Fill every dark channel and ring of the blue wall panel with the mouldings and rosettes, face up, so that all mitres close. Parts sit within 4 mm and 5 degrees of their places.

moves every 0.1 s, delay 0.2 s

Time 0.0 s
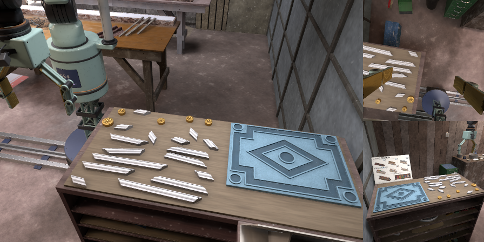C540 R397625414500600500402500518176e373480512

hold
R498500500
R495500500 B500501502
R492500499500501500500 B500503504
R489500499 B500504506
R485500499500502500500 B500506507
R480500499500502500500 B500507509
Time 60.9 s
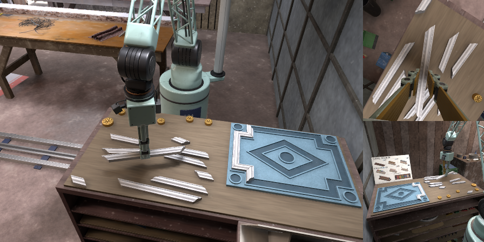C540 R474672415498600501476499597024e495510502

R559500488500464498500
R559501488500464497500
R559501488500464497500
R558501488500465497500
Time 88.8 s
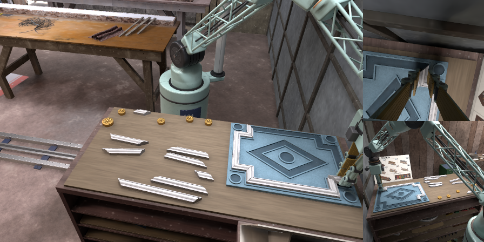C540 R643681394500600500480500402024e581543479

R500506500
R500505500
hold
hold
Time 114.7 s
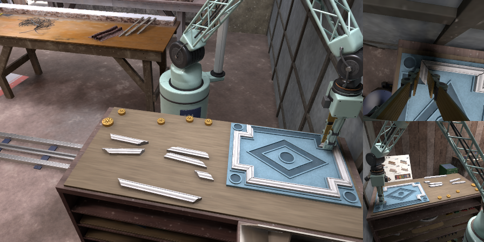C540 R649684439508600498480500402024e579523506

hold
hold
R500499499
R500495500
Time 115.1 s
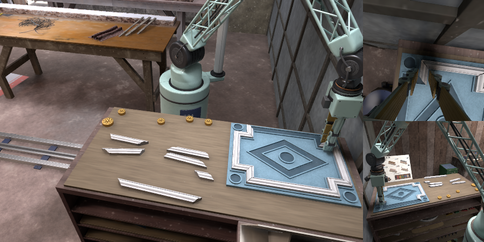C540 R649684439508600498480500402034e579523506

R499489500
R496479499
R487475496
R471477492501501501500
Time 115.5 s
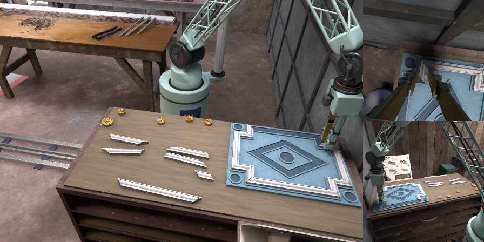C540 R648681439509600498480500402034e578522507

R457484487
R448492484
R446498484500501502500
R445501484
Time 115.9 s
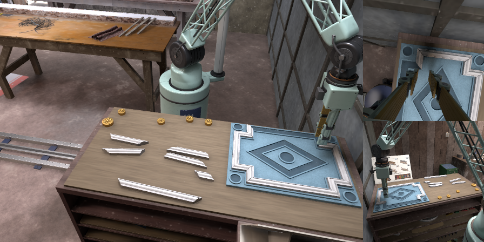C540 R632672434509600498479500402034e566516509

R445500484500501503500
R445499484
R445500484500501503500
R445501484
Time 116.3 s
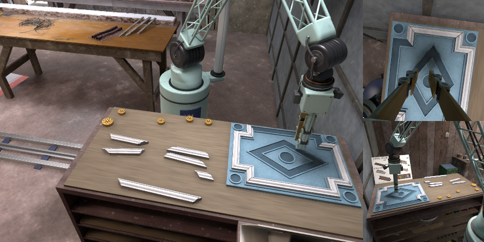C540 R609672428508600499478500402034e555513507

R445500484500501503500
R445500484500501503500
R445501483
R445501483500501504500
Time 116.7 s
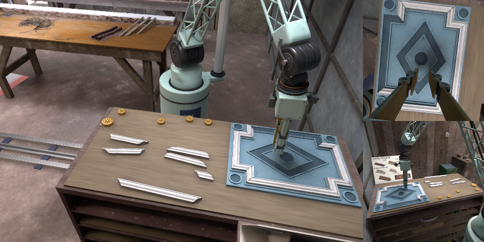C540 R590672423507600499477500403034e547511505

R444500483
R445500484500501504500
R444501484
R446501484500501503500
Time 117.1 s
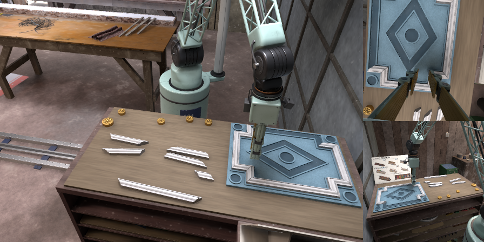C540 R564672416504600499476501403034e534510502

R445501483500501503500
R445501483500501503500
R446503484500501503500
R450507485500501503500
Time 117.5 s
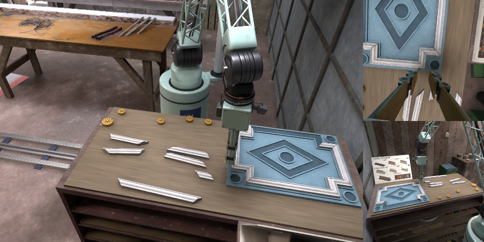C540 R544672410503600500475501403034e527511499

R458512487
R472519491
R486520496499500503500
R495515498
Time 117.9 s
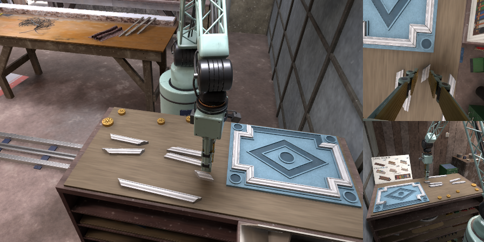C540 R525675405503600501474501404034e518513494

R499507499
R500503499
hold
hold
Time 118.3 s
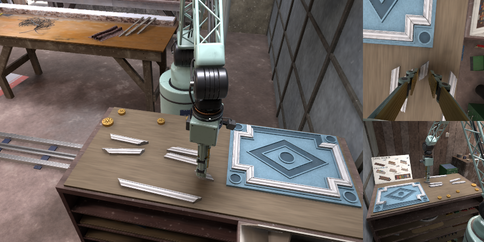C540 R523681404501600500474500404034e517515490

R500505500
R500510500
R500513500
R500512500
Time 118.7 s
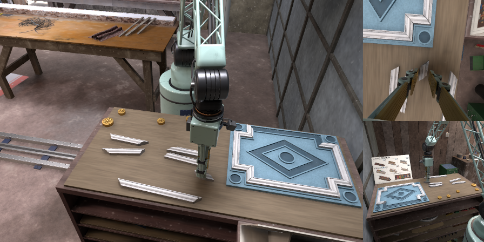C540 R522682404500600500474500404034e517516490

R500509500
R500505500
hold
hold
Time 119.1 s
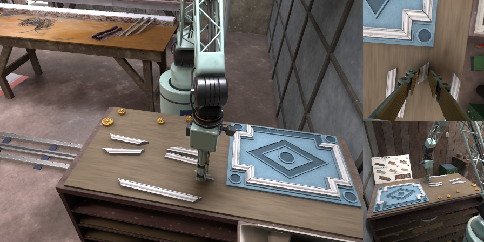C540 R522686404500600500474500404034e517518487

R500501500500501500481
hold
R500500500500500500500
hold
hold
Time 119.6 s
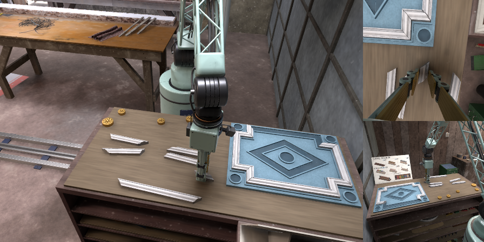C540 R522687404500600500473500404024e517518486

hold
R500498500
R500494500
R501486501
R504476502500501500500
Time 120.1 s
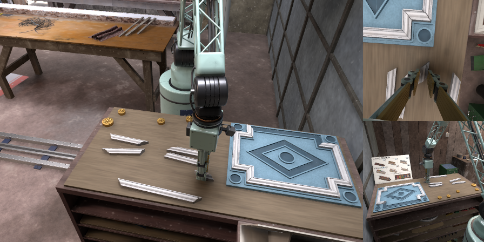C540 R522686404500600500473500404024e517518487

R514471505500504500500
R529472510501510500500
R542480515501515500500
R550488519501517500500
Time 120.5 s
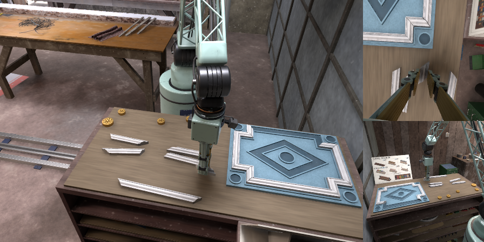C540 R526676405500600499469499405024e520513495

R553496520500518499500
R554499520501519499500
R554501520501519498500
R554501520501518498500
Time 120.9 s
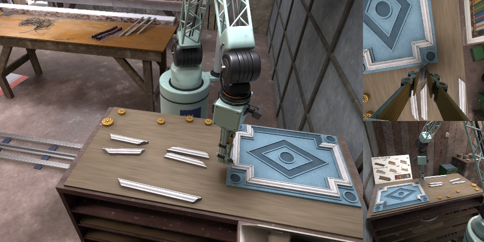C540 R547672413498600499446498416024e530510501

R554500520501518498500
R554500520501519498500
R554500520501519498500
R554501520500519498500
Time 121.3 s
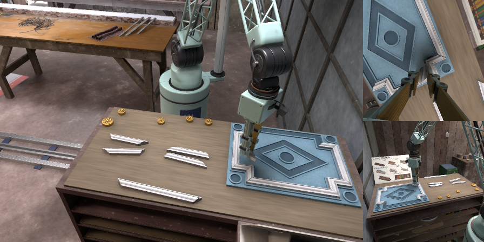C540 R569672421498600499426498433024e540510505

R554501520500519497500
R554501520501519497500
R554501520501518498500
R555501520501519498500
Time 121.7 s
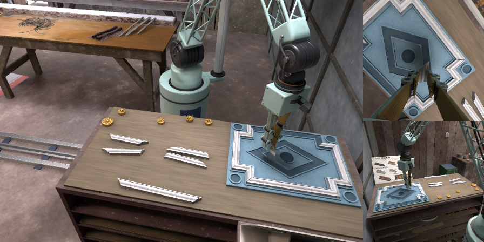C540 R588672428498600499412498453024e548510508

R554501520501519498500
R553501520501519498500
R554501520501518498500
R554501520500518498500
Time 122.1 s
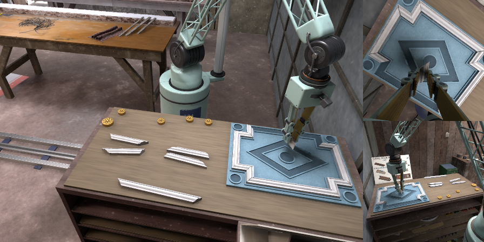C540 R611672436498600499402498478024e559512510

R553502519500518498500
R549504518500517498500
R540509514501514498500
R527515510501510498500
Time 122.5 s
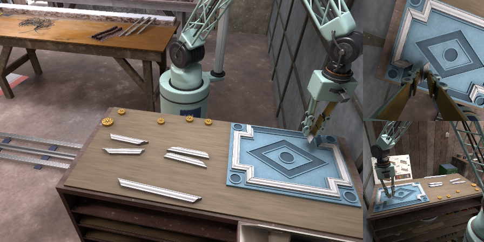C540 R635672445498600499400498508024e573517513

R515515505
R506511502500502498500
R501506499
R499502499
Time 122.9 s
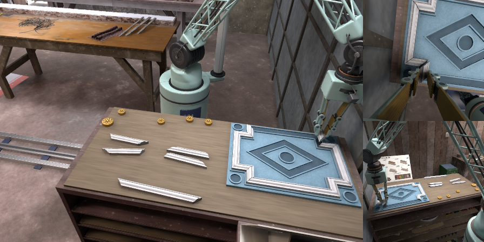C540 R645677448498600500402498520024e579520512

hold
hold
hold
R500501500
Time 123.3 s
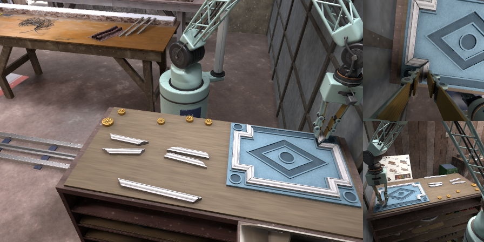C540 R645678448500600500402500520024e579520512

R500503500
R500506501
R501506500
R501506500
R501505499
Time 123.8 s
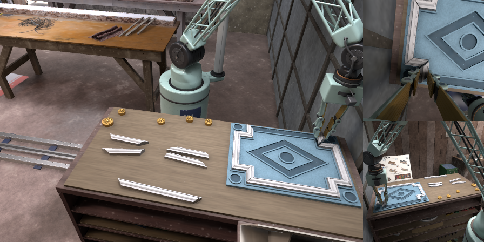C540 R645679448499600500402500520024e579520512

R500506499
R500506499
R500507500500500499500
R500505500
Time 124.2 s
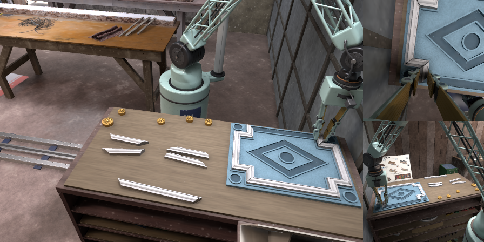C540 R646682448499600500402500520024e580521510

hold
hold
R500500501500500500510
hold
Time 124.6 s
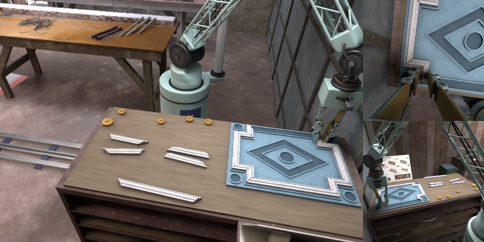C540 R646684448500600500402500520024e581522510

hold
hold
hold
R500497499
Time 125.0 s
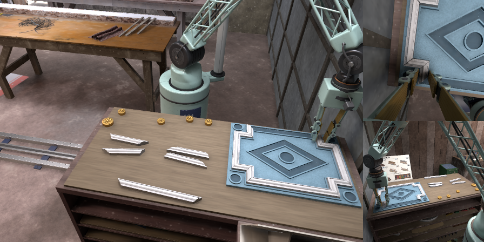C540 R646684448500600500402500520034e581522510

R500492499
R497483498500499500500
R492476497500498500500
R477475491500494500500
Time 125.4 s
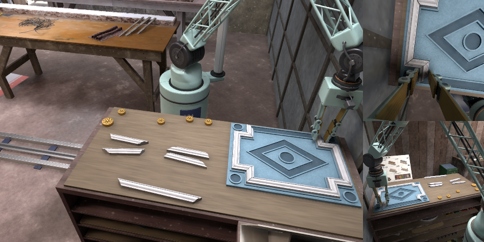C540 R646682448500600500402500520034e580521510

R462480485500490500500
R451489480501487500500
R447495479500486501500
R445500478500486501500
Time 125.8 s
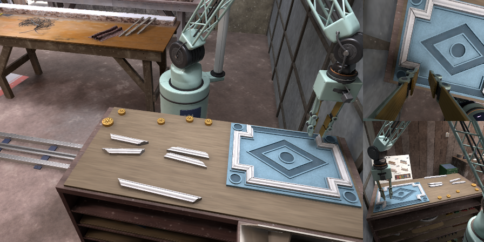C540 R634673444501600499400501510034e572516513

R444500479500486501500
R444500478500485502500
R445500479499485502500
R445500479499486502500
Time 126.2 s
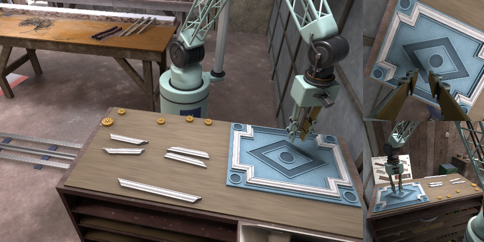C540 R612672435502600500401502489034e559513510

R444500479499486502500
R445501478500485502500
R445501478500485502500
R445501478499486502500
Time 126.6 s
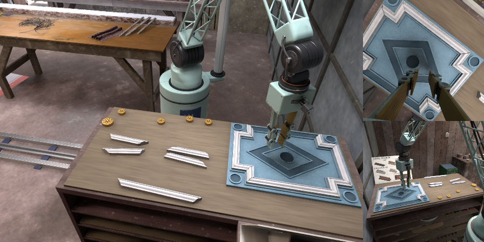C540 R586672426502600500406502466034e545511506

R445500479499486503500
R445500479499485503500
R445501478499485502500
R445501478499486502500
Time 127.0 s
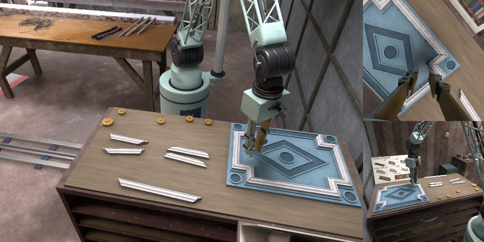C540 R566672418502600501414502449034e537510503

R445501478499486502500
R445501478499486502500
R444500478499485502500
R445500478499485503500
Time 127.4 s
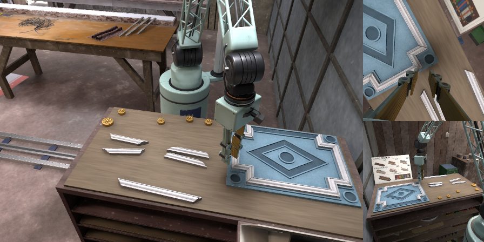C540 R543672410502600501427502432034e527511499

R445500479499486503500
R445501478499486502500
R445501478499485502500
R445501477499485502500
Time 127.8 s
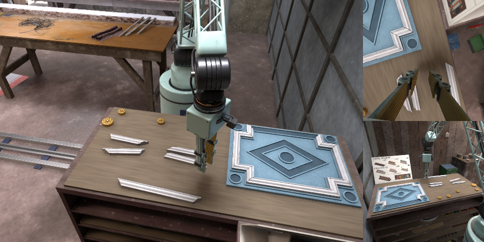C540 R521672401502600501442501418034e517513494

R445500478499486502500
R447502479499487502500
R452504481499487502500
R463509484499490502500
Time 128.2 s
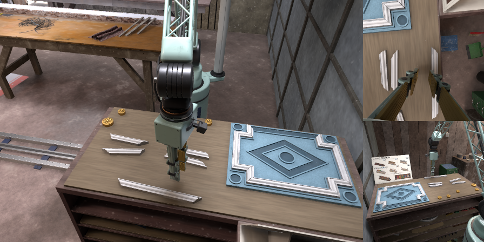C540 R498672393502600501461501408034e506517488

R474514489499493502500
R487512494
R495508498
R500504499
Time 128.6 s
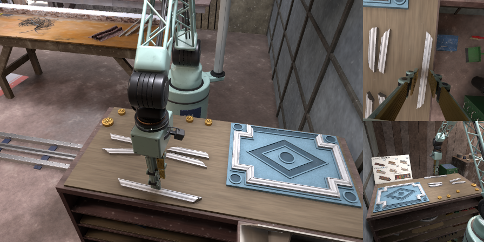C540 R484676387502600501473501404034e498522482

hold
hold
R501508499
R500517499
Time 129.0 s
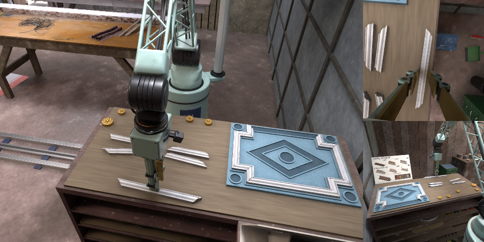C540 R483677387500600500473500404034e497522481

R500522499
R500518500
R500513500
R500509500
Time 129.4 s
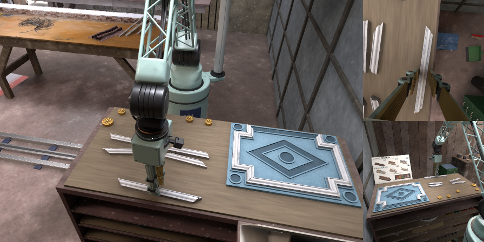C540 R483683387500600500473500404034e497524478

hold
R500501500
hold
R500500500
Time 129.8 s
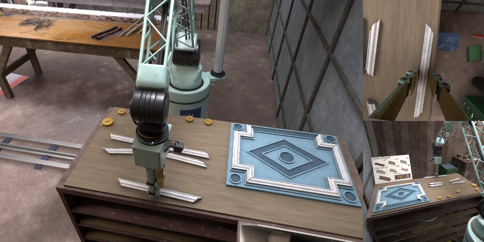C540 R483687387500600500473500404034e497526476

R500500500500500500481
hold
R500500500
hold
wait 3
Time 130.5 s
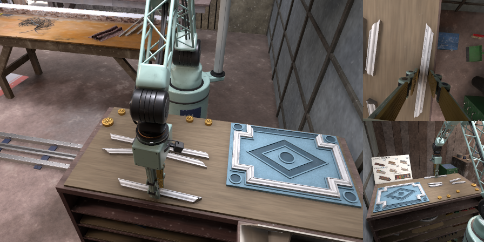C540 R483687387500600500473500404025e497526476

hold
R500499500
R500496500
R501490500
R503480501
R507472504
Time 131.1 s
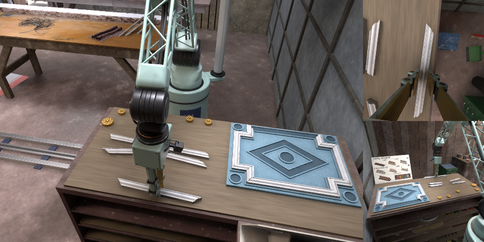C540 R483686387500600500473500404024e497525477

R521471513
R535475521
R546484527500499500500
R550491529
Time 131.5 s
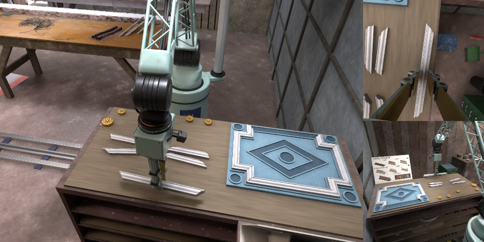C540 R487676389500600500473500404024e499521483

R552497530502499499500
R551499530502499499500
R551500530
R552500530501499498500
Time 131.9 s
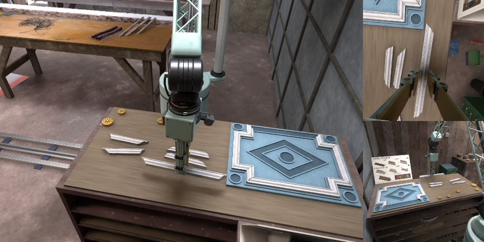C540 R507672400499600498474498403024e510513494

R552500530
R552501531502499498500
R552500531502499498500
R552500530
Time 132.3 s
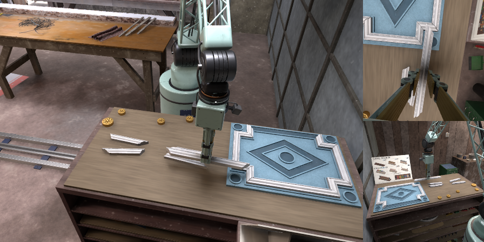C540 R528672412498600498475498403024e520509502

R552500530501499498500
R552500530
R552500530502499498500
R552500530502499498500
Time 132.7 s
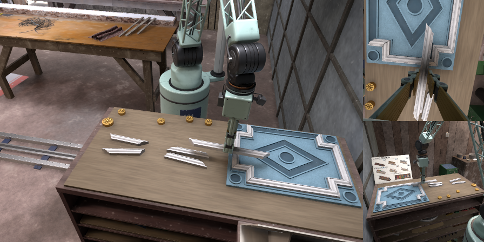C540 R550672425498600499476498403024e529506509

R552500530
R552500531501499497500
R552500530
R552500530
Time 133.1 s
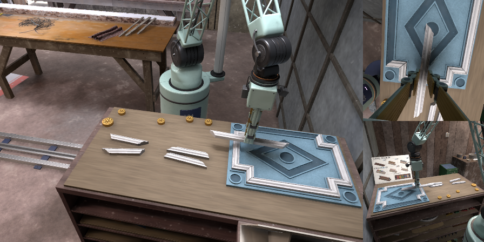C540 R574672439498600499477498403024e541505517

R552500530502499498500
R552501530
R550503528
R544506524501499498500
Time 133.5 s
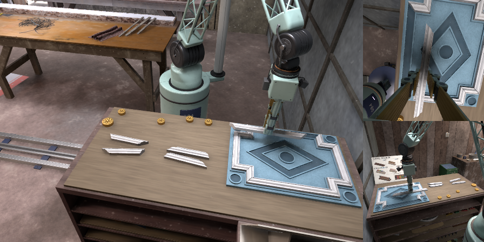C540 R595672451498600499479499402024e550505522

R533511518
R521516511
R510514505
R503508501
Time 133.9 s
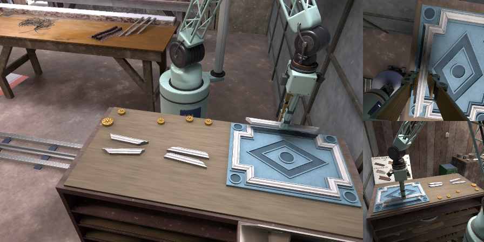C540 R611675460498600499480498402024e558507523

R500502500
hold
R500500500
hold
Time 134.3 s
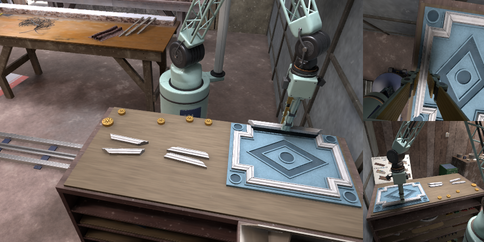C540 R612678461500600500480500402024e559508522

hold
R500502500
R500505500
R500506500
R500506499
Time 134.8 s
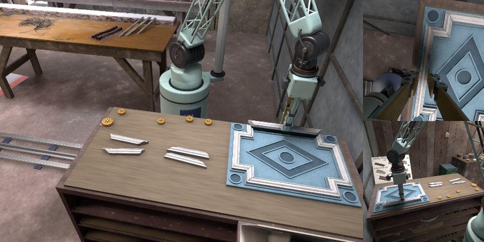C540 R613679461500600500480500402024e559508522

R500505499
R500506498
R499505499
R499505499
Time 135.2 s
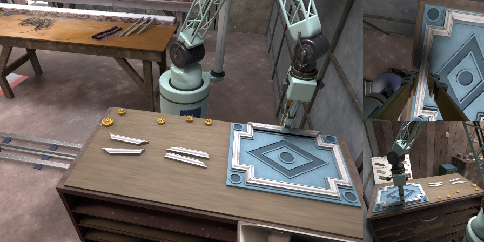C540 R613681460500600500480500402024e560509520

R500505500
hold
R500501501
hold
